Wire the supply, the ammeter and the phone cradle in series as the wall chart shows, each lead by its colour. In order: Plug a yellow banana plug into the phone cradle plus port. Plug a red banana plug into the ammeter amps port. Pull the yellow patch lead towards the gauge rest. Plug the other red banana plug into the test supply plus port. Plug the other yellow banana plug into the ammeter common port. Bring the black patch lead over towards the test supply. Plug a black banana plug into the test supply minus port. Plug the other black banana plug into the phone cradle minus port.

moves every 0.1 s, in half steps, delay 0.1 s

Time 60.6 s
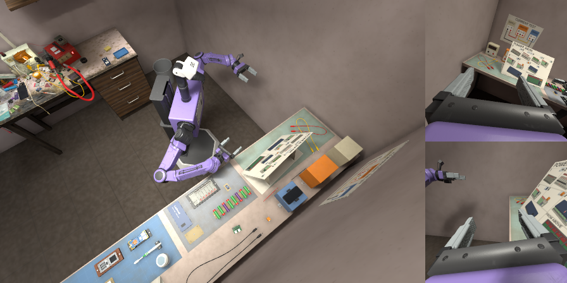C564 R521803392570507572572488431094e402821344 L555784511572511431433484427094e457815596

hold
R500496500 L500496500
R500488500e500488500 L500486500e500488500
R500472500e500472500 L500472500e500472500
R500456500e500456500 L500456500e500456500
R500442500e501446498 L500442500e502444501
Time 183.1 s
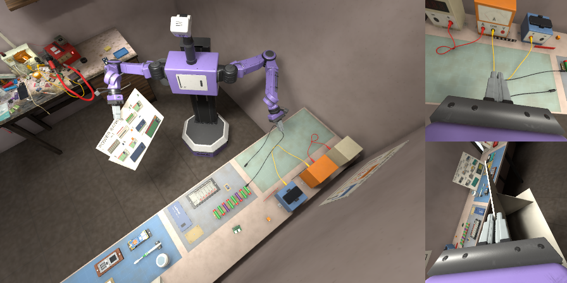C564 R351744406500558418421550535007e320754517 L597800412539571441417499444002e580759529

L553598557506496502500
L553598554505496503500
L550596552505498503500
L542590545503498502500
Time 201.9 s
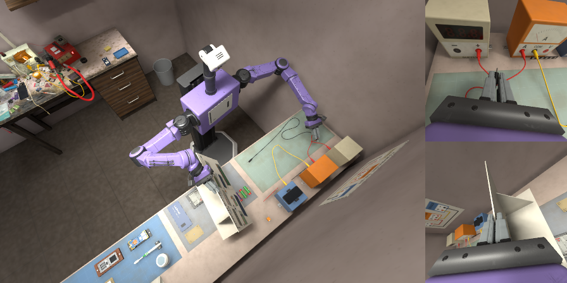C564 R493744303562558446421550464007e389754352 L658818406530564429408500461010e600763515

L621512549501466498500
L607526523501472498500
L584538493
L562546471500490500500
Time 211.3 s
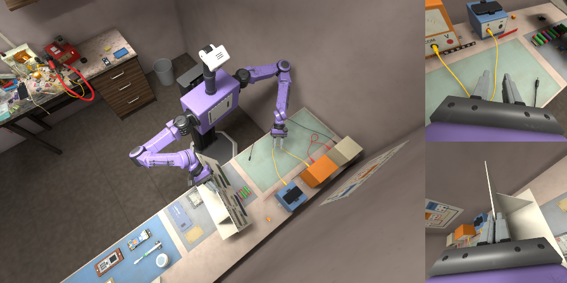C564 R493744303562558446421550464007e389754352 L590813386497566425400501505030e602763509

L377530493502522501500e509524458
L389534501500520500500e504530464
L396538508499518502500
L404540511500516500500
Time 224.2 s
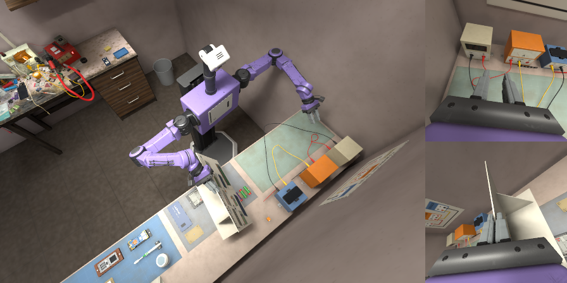C564 R493744303562558446421550464007e389754353 L646782418541565436416500446030e591756530

hold
hold
B500500501
B500500511
B500500528
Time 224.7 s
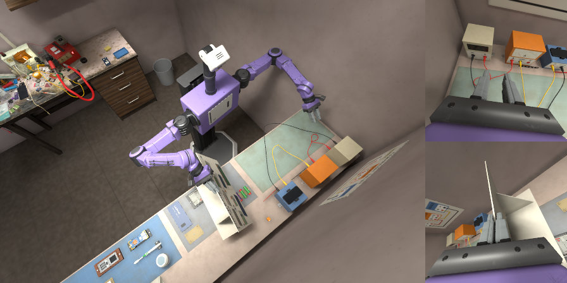C564 R493744303562558446421550464007e389754353 L647782418541565436416500446030e590756530

R503498502 L501500503 B500500545
B500500550
L503502507 B500500541
L501500503 B500500522
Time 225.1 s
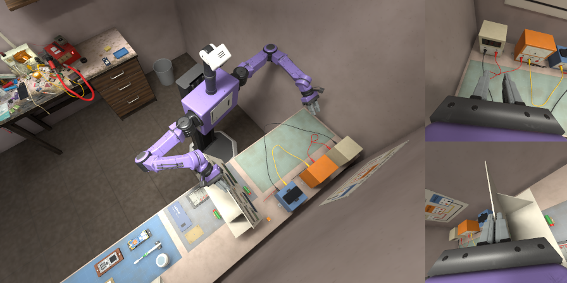C564 R506744305566558452425550457007e400754344 L649782432547565440421500439030e582756541

L497498498
R492500497
L498498496
hold
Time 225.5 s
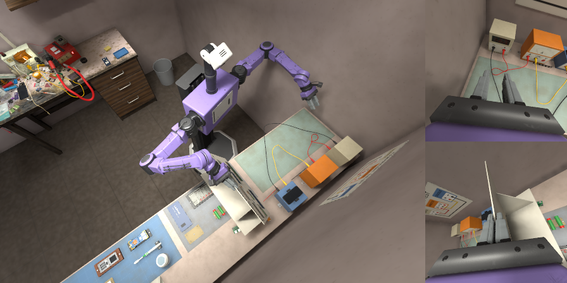C564 R515744307568558456427550453007e405754341 L650782443550565442424500435030e579756546

hold
hold
hold
R498498499
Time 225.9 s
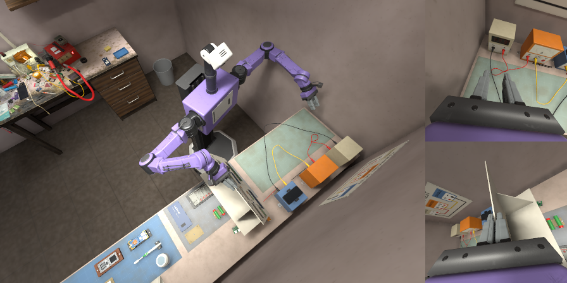C564 R515744307568558456427550453007e404754342 L650782443550565442424500435030e579756545

hold
L500500500
hold
hold
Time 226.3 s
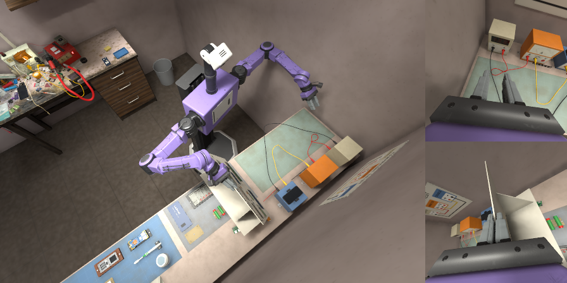C564 R514744307568558456427550453007e404754341 L650782442550565442424500435030e579756545

R510500514500492500500
R521500530500482500500
R540500553500470500500
R550500569501460498500
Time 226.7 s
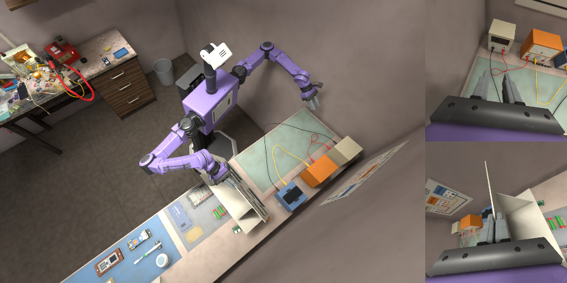C564 R516744309570558459430550449007e405754341 L650782442550565442424500435030e579756545

R558502579501454498500
R560502583501452498500
R561502586500450500500
R561502586500450500500
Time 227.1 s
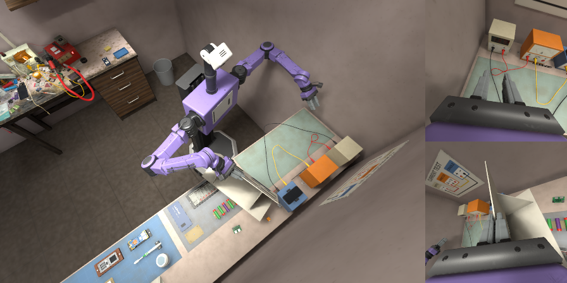C564 R525745321578558478444550434007e408753339 L650782442550565442424500435030e579756545

R560500587500450500500
R560500587499452497500
R558500586501452498500
R556502585501450498500
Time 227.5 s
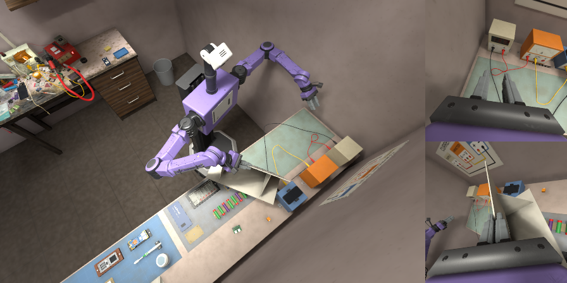C564 R535745335581558500465550421007e414752335 L650782442550565442424500435030e579756545

R556502585500450500500
R556502585500450500500e569500469
R556502585501450498500
R554502586501450498500
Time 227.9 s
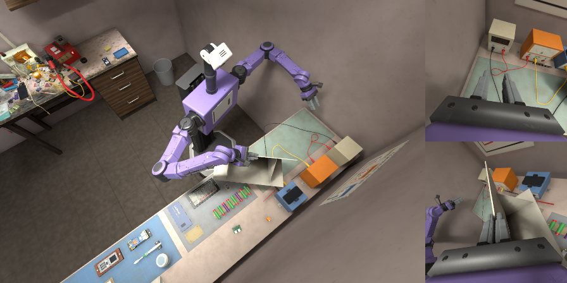C564 R543746347579558520485550415007e424750330 L650782442550565442424500435030e579756545

R554502586501452498500
R552502585500452500500
R552502585500452500500
R553502583500450500500
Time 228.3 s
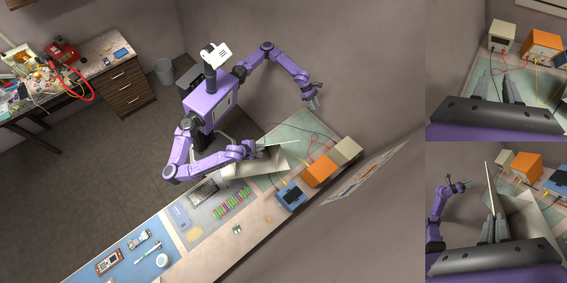C564 R553746362569558543512550414007e438750326 L650782442550565442424500435030e579756545

R551502582501450498500
R551502582500450500500
R550502581501452498500
R552504577500452500500
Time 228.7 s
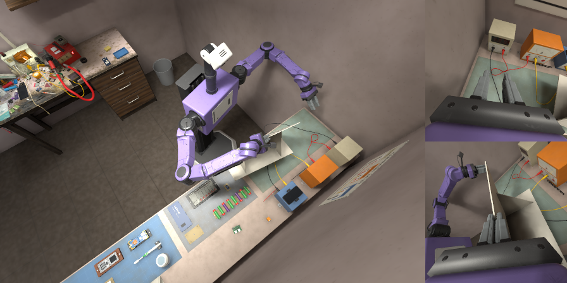C564 R561747376554558561535550421007e454749325 L650782442550565442424500435030e579756545

R560514561502454501500
R571526537502458501500
R575540502503470499500
R576550469501482498500
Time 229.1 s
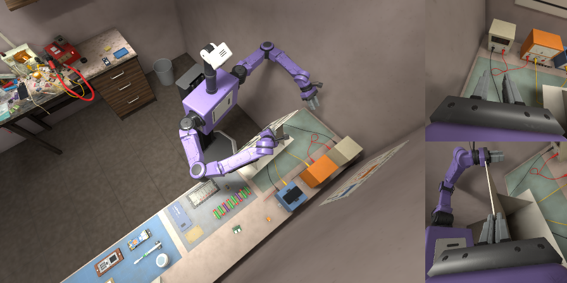C564 R571750385537558573554550432007e472749328 L650782442550565442424500435030e579756545

R570554445
R564552437
R553544442
R542536451
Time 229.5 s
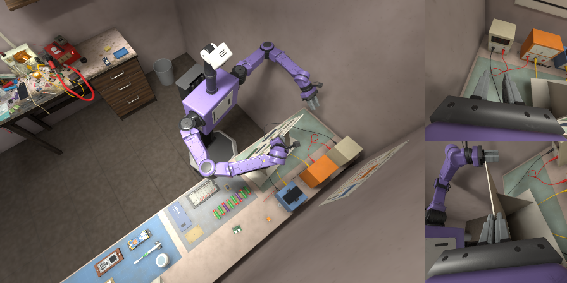C564 R582758377533558575559550436007e483751332 L650782442550565442424500435030e579756545

R527522467
hold
R503502495
hold
